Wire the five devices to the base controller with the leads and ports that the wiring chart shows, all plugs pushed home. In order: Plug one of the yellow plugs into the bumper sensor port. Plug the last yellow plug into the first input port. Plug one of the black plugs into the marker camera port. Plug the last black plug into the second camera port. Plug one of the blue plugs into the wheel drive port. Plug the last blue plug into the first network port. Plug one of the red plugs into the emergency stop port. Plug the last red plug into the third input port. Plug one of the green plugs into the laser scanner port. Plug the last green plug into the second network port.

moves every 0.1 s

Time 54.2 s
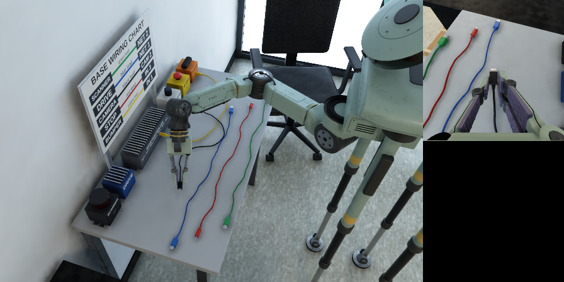C548 R478756441498580440400499502016e553721529

R500497518500519500500
R500497518499519500500
R500498518499520500500
R500498518500520500500
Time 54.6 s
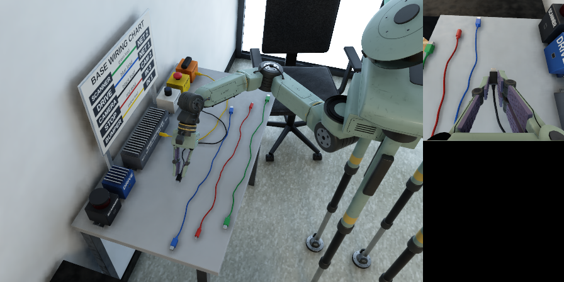C548 R478754449481579442405500530016e563718536

R500498518500520500500
R500499518500519500500
R500500519500520500500
R500500519500520500500
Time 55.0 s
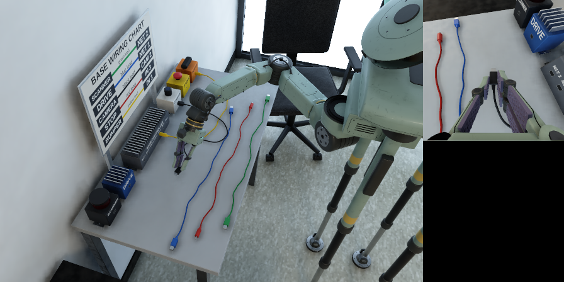C548 R478754456466579450417500556016e571713541

R501499519500520500500
R501500519500520500500
R501500519500520500500
R500500519500520500500
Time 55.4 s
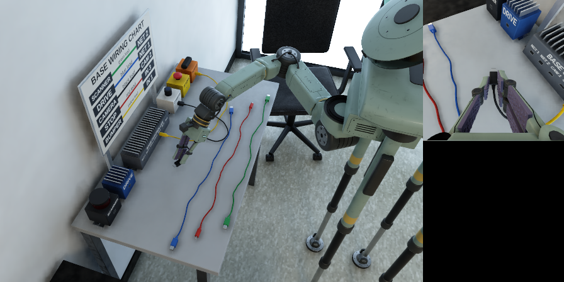C548 R478754464453579462437500577016e579707543

R500500519500520500500
R499500519500520500500
R499500518500519500500
R498500519501520500500
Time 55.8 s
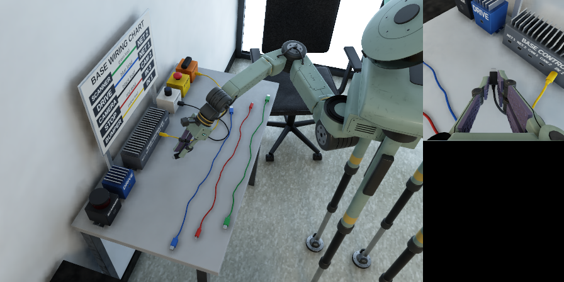C548 R478754472444579476460500592016e582701544

R498500519501520500500
R497500518500520500500
R496501518500520500500
R494501517500520500500
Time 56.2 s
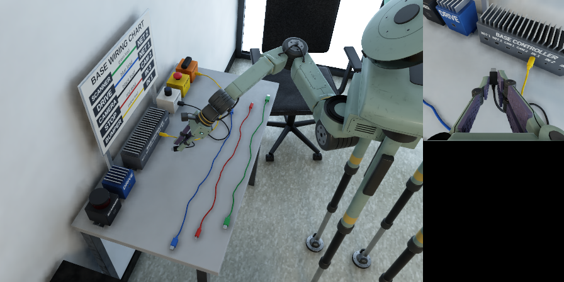C548 R477754479439579493488500599016e582698543

R492501517500520500500
R491501514500520500500
R490502510500520500500
R490501507501517500500
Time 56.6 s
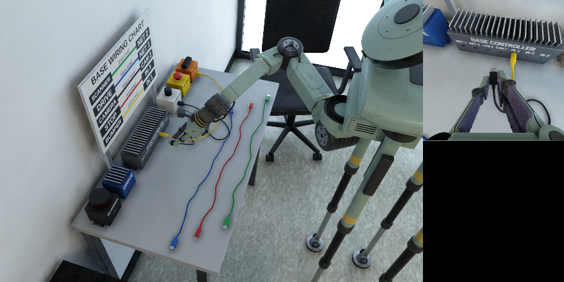C548 R474754485439579508513500599016e576696540

R492501504501514500500
R495500503501509500500
R497501501500505500500
R498500501
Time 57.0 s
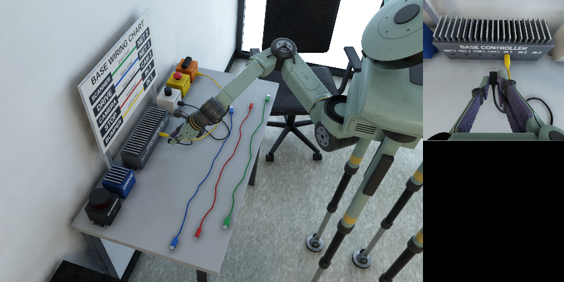C548 R471755487442579519531499595016e570695538

hold
R499500500
hold
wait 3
R495502502
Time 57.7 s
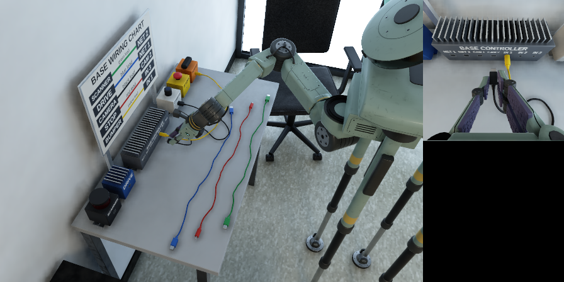C548 R470755487442579519531499595016e570695538

R490505503
R486508505499500501500
R485508505
R485506505
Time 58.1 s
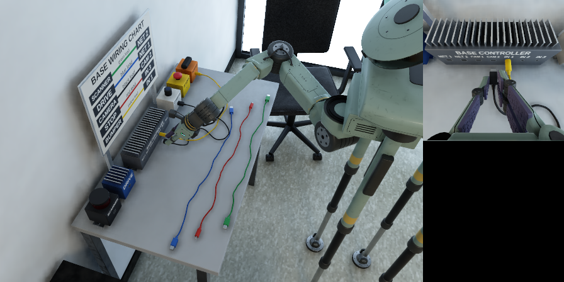C548 R465758488442579519531500595016e568698537

R486504504
R490502503
R494500503
R496499502
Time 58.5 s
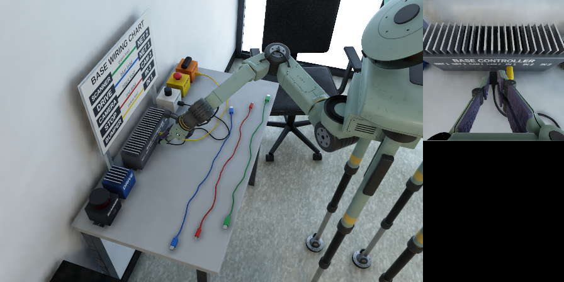C548 R461759490441579519531500595016e566699536

R496500501
R496500501
R496500501
hold
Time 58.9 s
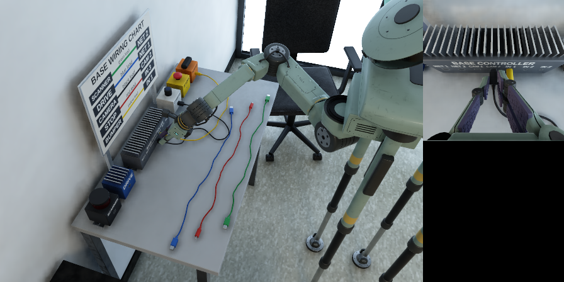C548 R460759490442579519531500595016e565699536

hold
R496500502
R494500502
R492500503
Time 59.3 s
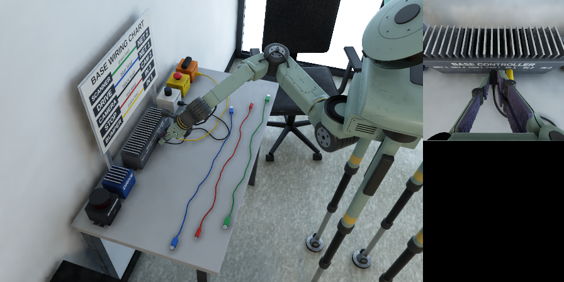C548 R459759490442580519531500595016e565699536

R492500503
R491500503
R492500503
R493500503
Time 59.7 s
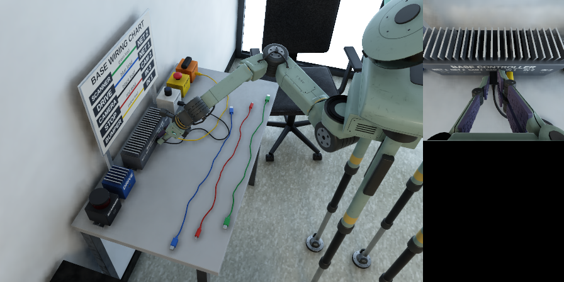C548 R458758491443580519531500595016e564700535

hold
R496501502
R498501501
R500501500
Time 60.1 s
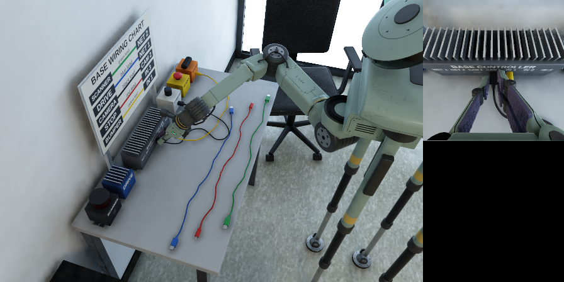C548 R458759491442579519531500595016e564700535

R501500500
R501500500
hold
hold
R501500500500500500510
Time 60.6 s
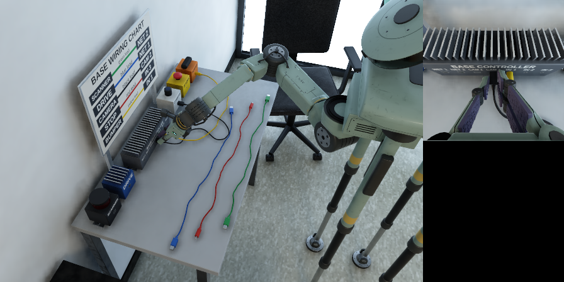C548 R458759491441579519531501595016e564700535

R501500500500500500508
R500500500
hold
hold
hold
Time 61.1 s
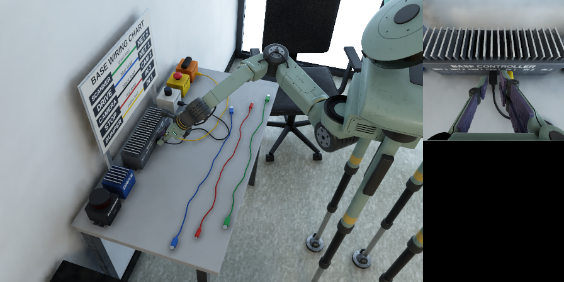C548 R458759491441579519531501595024e564700536

R502492499
R505483498500500500510
R510477495500496500500e511484502
R514476490501491500500
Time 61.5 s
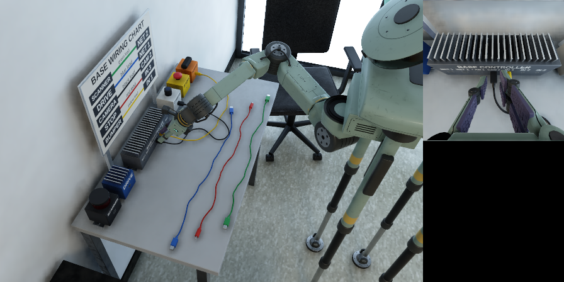C548 R460753490441579518529501596028e566696536

R515480480501486501500
R515483468500482501500
R513490461500481501500
R510494458500481501500
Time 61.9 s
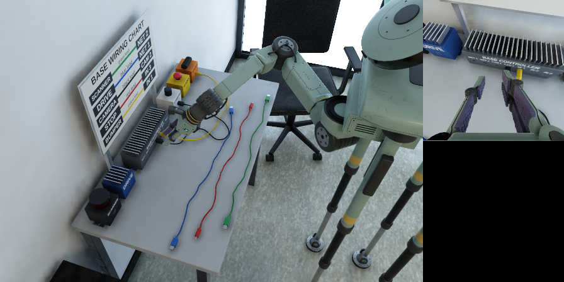C548 R466746478437578504507500600034e571693537

R508497455499481501500
R508499455499480500500
R508500455500480500500
R507500456500481501500
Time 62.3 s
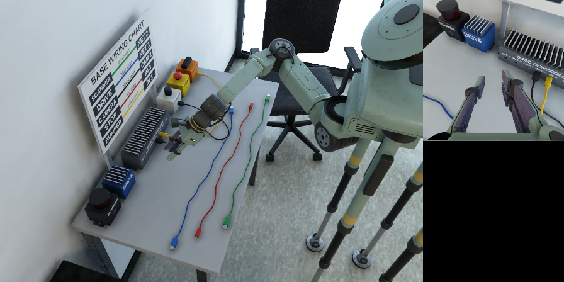C548 R470745460438577487479500598034e568695536

R507500456499481500500
R507500457499481500500
R507500456500481500500
R508500455500481500500
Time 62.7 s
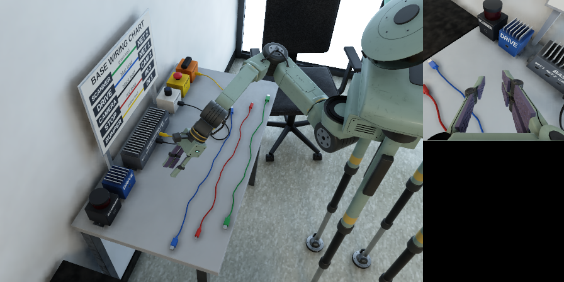C548 R473745441443577470454500589034e561697533

R508500456500481500500
R508500457500481500500
R508500456500480499500
R507501456500481499500
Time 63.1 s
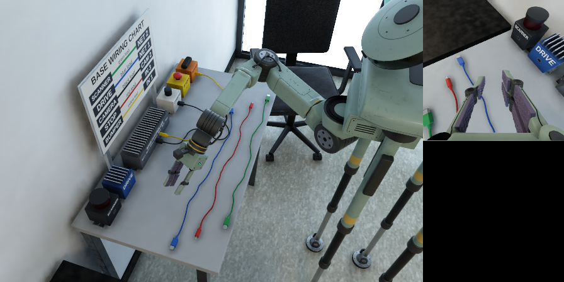C548 R476745423454578457431500573034e552700527

R507503456500481499500
R507505457500481500500
R506507461501481500500
R504510467501481500500
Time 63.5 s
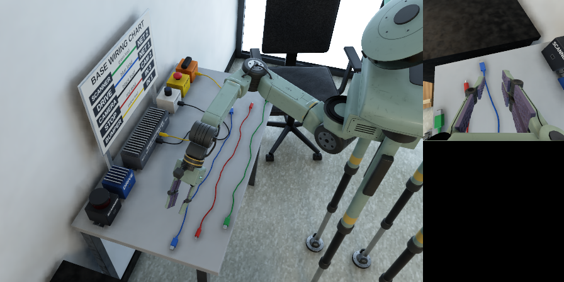C548 R479747406468578447414500551034e542704518

R502512476501484499500
R501513483500486499500
R500511490500491500500
R499508495500495500500
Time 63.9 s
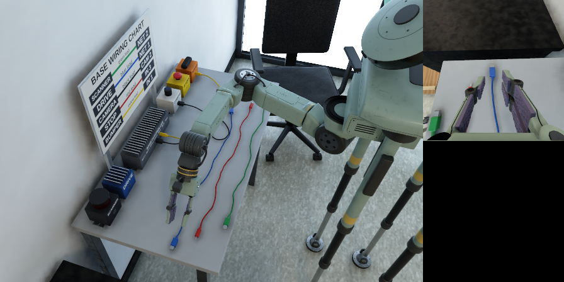C548 R479752398480579442406501534034e536710512

R499505498
hold
R500501500
R500500500
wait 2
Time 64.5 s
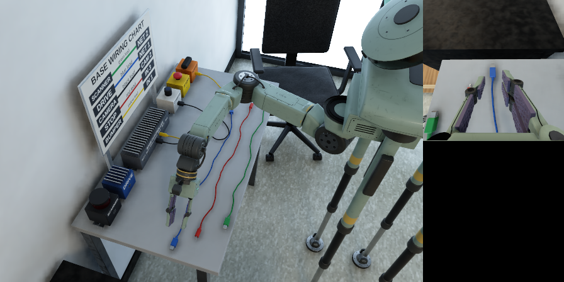C548 R479753397481579442405501532034e536711511

R499504497500500500493
R499509493
R498515489500499501500
R497518488
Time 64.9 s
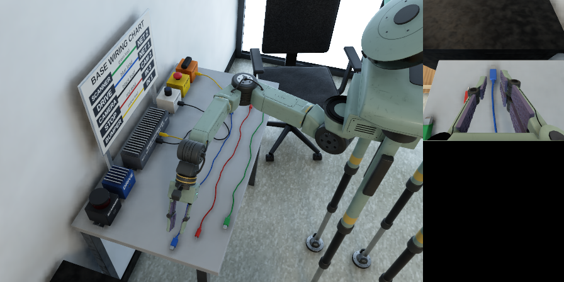C548 R478758394481579442405500531027e535713510

R497519489
R497516490
R498512493
R498508496
